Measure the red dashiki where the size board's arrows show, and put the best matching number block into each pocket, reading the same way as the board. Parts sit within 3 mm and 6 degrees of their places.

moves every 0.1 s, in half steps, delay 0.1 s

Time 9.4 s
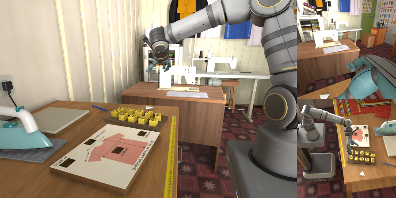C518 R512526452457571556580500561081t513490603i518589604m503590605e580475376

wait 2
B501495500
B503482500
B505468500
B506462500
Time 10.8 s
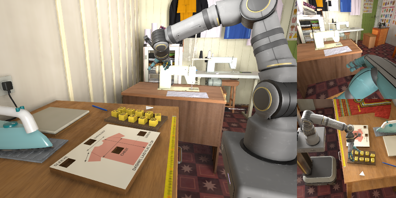C518 R513526468457571556580500561081t513490603i518589604m503590605e582475391

hold
Rm500497500
Ri498500500m500480498
Ri496500500m500457483
Ri496500500m501454463
Ri497500500m502472464
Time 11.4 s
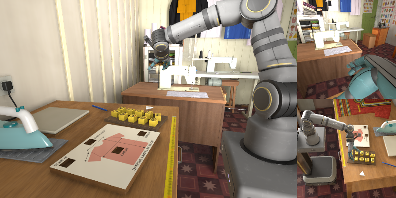C518 R513526468457571556580500561075t513490603i516589604m503566601e582475391

Rm501490478
hold
Rm500499495
Rt500501500i500499500
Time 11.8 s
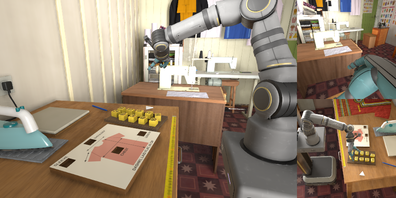C518 R513526468457571556580500561061t513490603i513589604m505537566e582475391

R498500502t500507501i500494501
Rt500512501i500488501
R496502502t500515501i500485501
Rt500512500i500487500
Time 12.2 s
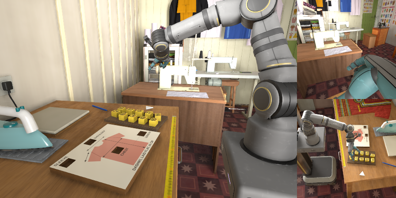C518 R513526468457571556580500561050t513496604i513582605m505537562e582475391

Rt500512500i500488500
Rt500504500i500497500
R500498500t501513499i501488499m501500498
Rt500502500i500497500m501500500
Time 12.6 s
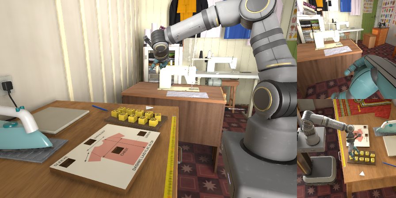C518 R513527468457571556580500561029t513510605i513567605m505537562e581476392

Rt500503500
R498500502500498500500m500500501
R490502503502492498500
R480504506501482494500
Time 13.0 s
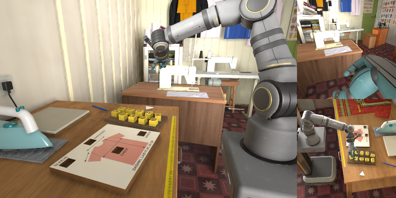C518 R513526468457571556579500561023t513515605i513564605m506537562e582475392

R465506507503470490500
R451508509507456485500e492502501
R436512506510444479500e490500497
R426516501511430473500e487500495
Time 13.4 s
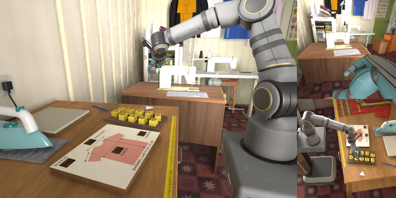C518 R506528469452573549566493575023t513515605i513564605m505537562e581476393

R415520492515418466500e488502499
R410524481520406462500e488502499
R408532465524396457500e488502499
R413540450530386453500e486504499
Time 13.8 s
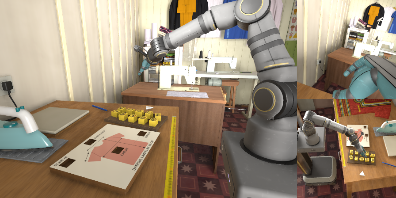C518 R492532467448579531519476595023t513515605i513564605m505537562e579476392

R424550441533380451500e482506502
R440560438536378452500e480510506
R460566444536380454500e475514514
R482570462534384461500e470522523
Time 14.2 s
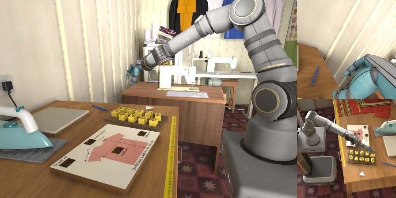C518 R479541456457589513447463576023t513515605i513564605m505537562e576477393

R501566488533390471500e461530530
R517564514532398479500e453540537
R530558535533404485500e446550539
R538552543535410487500e441558538
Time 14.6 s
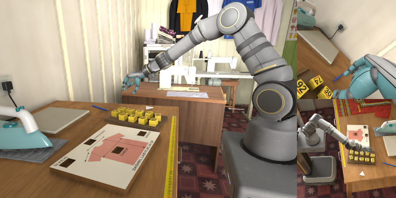C518 R480552454468594508408467520023t513515605i513564605m505537562e570482397

R544542536537410488500e439562532
R544532522539410490500e442560522
R545522506537408490500e443558516
R541514492535410491500e446556507
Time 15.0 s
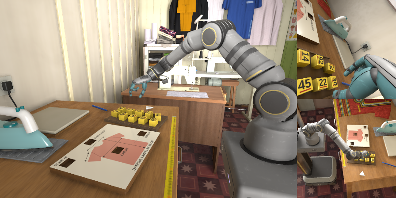C518 R487560460469594513411475462023t513515605i513564605m505537562e560492403

R536506480531412489500e452552503
R529500471525418488500e458548498
R525496467519424488500e463542496
R521494466515434489500e467536495
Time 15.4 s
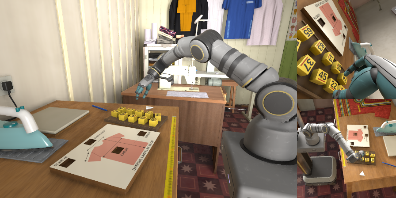C518 R493561457468594513441491420023t513515605i513564605m505537562e551501403

R517494468509444491500e473530495
R511494473505458491500e481524494
R508494481503472494500e488516497
R503498490502484496500
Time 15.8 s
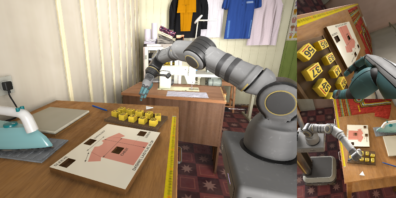C518 R496560452470595509470499405023t513515605i513564605m505537562e546506402

R502498496
hold
hold
R496504500
R492510503
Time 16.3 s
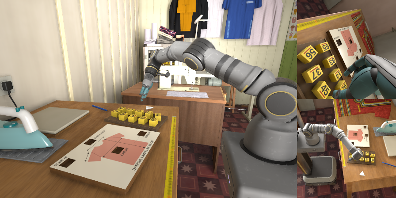C518 R496560451470595508474500403023t513515605i513564605m505537562e545508402

R486526505
R483542510
R479558510
R479564508500502500500
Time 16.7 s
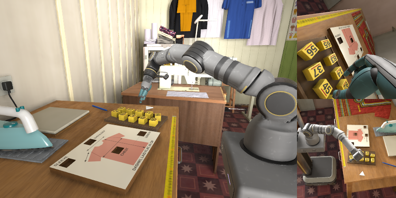C518 R494563452470595508474500403023t513515605i513564605m505537562e545511404

R484564506
R490558503
R496542502
R498526500
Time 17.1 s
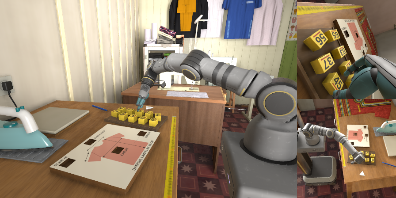C518 R491574453471595508473500404023t513515605i513564605m505537562e544517406

R500512500
hold
hold
hold
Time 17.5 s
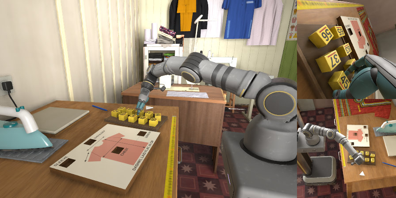C518 R491578453470595508473500404023t513515605i513564605m505537562e544519407

Rt500503500i500498500
Rt500505500i500495500
Rt500505500
Rt500505500i500495500
Rt500504500i500495500
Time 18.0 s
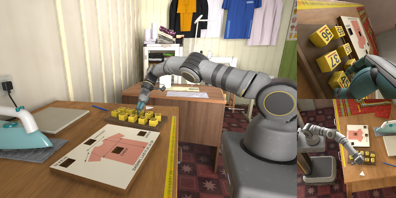C518 R491578453470595508473500404016t513519605i513560605m505537562e544519407

Rt499500500i500499500
Rt500504499i500496499m500500499
Rt500505499i500495499m500500497
R500498500t500507499i500494499
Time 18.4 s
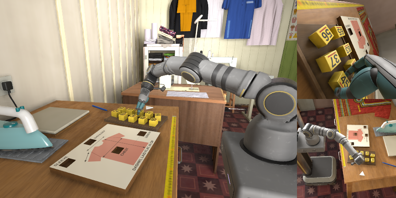C518 R491578453470595508473500404014t513521605i513558605m505537562e544519407

R500492500m500500497
R500482500m500500497
R500464500
R500452500m500500498
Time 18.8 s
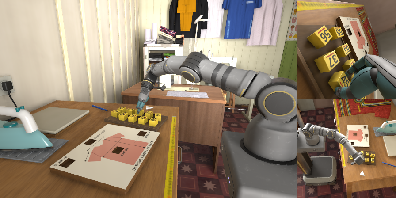C518 R491576453470595508473500404014t513521605i512558605m506537558e544519407

R497456494500504500500
R493470487500508500500
R483484473500518500500
R474494458500528498500
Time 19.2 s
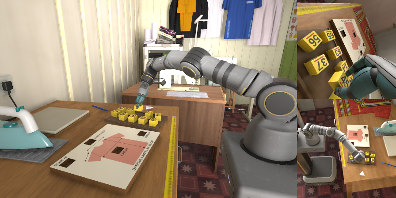C518 R490570452471595509470500404014t513521605i512558605m506537556e544515405

R467498445500538498500
R462498437498544498500
R461498433498546498500
R459498434498546498500
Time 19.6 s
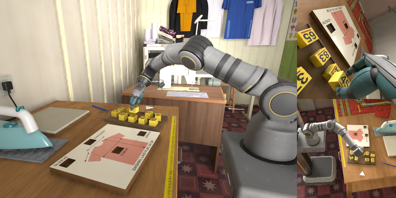C518 R485569443474595515450500413014t513521605i512558605m506537556e540506394

R459500434498546498500
R459500434498548496500
R459500434498548498500
R459498434498548498500
